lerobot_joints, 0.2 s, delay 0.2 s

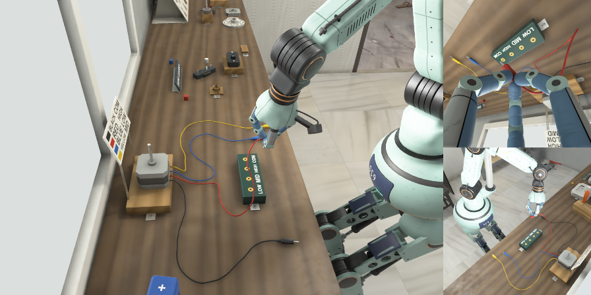R joints -24 9 100 -24 63 15, 433 109 198, 11 -27 -96, 94 34 1, 4, tips 0 -16 147, 7 1 142, -7 1 142. Torso joints 190. Base. Camera 595 759 723, -7 -77 -64, -100 9 0
{"j1.pos": -24.0, "j2.pos": 9.5, "j3.pos": 100.3, "j4.pos": -24.0, "j5.pos": 63.4, "j6.pos": 15.4, "grip.pos": 3, "thumb_x.pos": 0.0, "thumb_y.pos": -15.8, "thumb_z.pos": 146.5, "index_x.pos": 7.4, "index_y.pos": 0.5, "index_z.pos": 141.8, "middle_x.pos": -7.2, "middle_y.pos": 0.6, "middle_z.pos": 141.7, "t1.pos": 190.2, "forward.pos": 0.0, "left.pos": 0.0, "turn_left.pos": 0.0}

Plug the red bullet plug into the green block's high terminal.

{"j1.pos": -16.7, "j2.pos": -4.1, "j3.pos": 120.7, "j4.pos": -35.3, "j5.pos": 33.2, "j6.pos": 22.6, "grip.pos": 1, "thumb_x.pos": 0.0, "thumb_y.pos": -14.9, "thumb_z.pos": 146.2, "index_x.pos": -5.7, "index_y.pos": -0.9, "index_z.pos": 133.9, "middle_x.pos": 5.8, "middle_y.pos": -0.8, "middle_z.pos": 133.8, "t1.pos": 190.2, "forward.pos": 0.0, "left.pos": 0.2, "turn_left.pos": 0.0}
